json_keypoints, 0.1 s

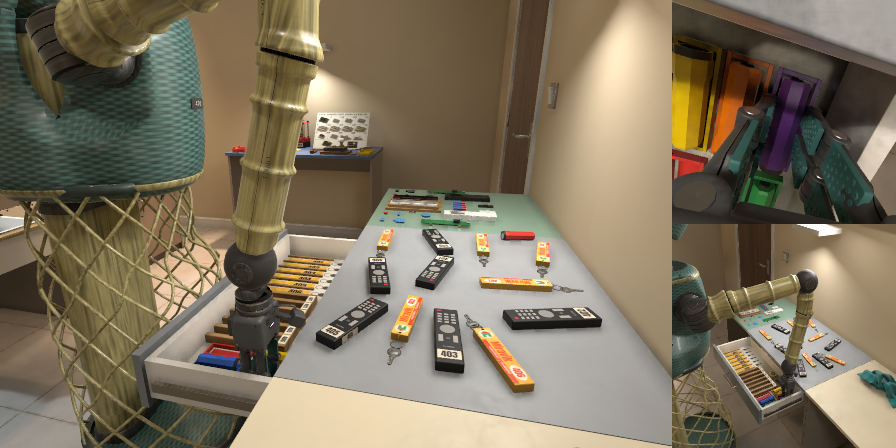R 455 -423 718, 1 0 -100, -15 -99 0, 26. Base. Camera 661 -1015 1214, -10 94 -31, 99 10 -1
{"arm": {"points": [454.0, -423.2, 837.5, 458.4, -400.2, 717.6, 451.5, -445.5, 717.4]}, "base": [0.0, 0.0, 0.000]}

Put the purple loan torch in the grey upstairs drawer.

{"arm": {"points": [453.8, -422.6, 837.1, 459.0, -394.6, 717.3, 450.6, -450.0, 717.0]}, "base": [0.1, 0.0, 0.000]}
